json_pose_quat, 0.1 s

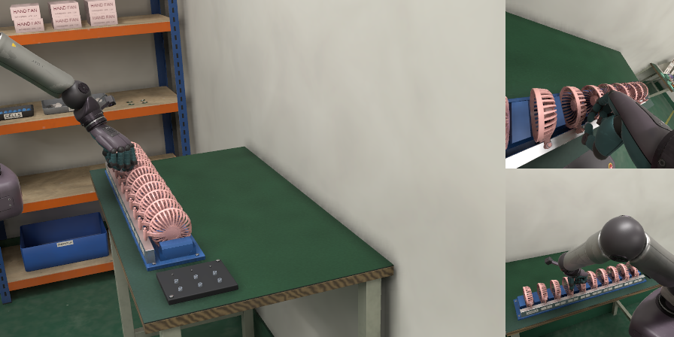R 473 114 863, -1 5 -100, 41 -91 -5, 0, tips 18 35 107, 19 53 109, 6 43 68, -10 40 61, -20 38 56. Base. Camera -249 -1376 1408, 58 74 -32, 77 -63 -5
{"arm": {"position": [0.473, 0.114, 0.863], "rotation": [0.025, -0.977, -0.210, -0.003], "gripper": 0.000, "thumb": [0.018, 0.035, 0.107], "index": [0.019, 0.053, 0.109], "middle": [0.006, 0.043, 0.068], "ring": [-0.010, 0.040, 0.061], "little": [-0.020, 0.038, 0.056]}, "base": [0.000, 0.000, 0.000]}

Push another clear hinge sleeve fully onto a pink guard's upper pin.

{"arm": {"position": [0.468, 0.121, 0.857], "thumb": [0.018, 0.039, 0.105], "index": [0.020, 0.049, 0.106], "middle": [0.006, 0.044, 0.068], "little": [-0.020, 0.039, 0.056]}}
